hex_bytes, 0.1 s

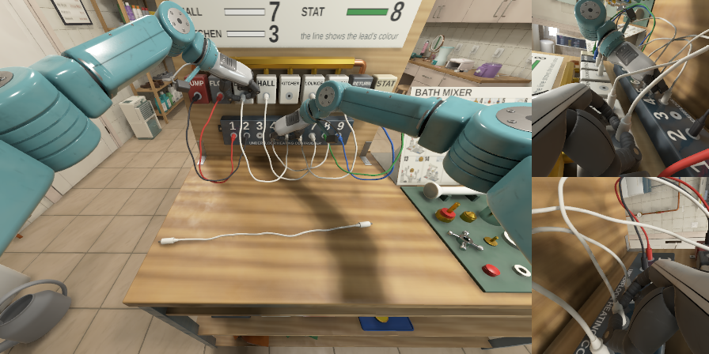R 68 302 544, 6 78 63, -100 7 0, 5, tips 19 32 106, 18 59 108, 6 45 62. L -67 173 551, 6 81 59, -100 8 1, 4, tips 24 -35 105, 18 -62 109, 6 -45 63. Base. Head 0 41. Camera 412, 0 66 75, 100 0 0

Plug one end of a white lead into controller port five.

800800800800800800EB18008008008008008008008008008197F57EF8047A7805E357D881781080080080080080D833800800800800800
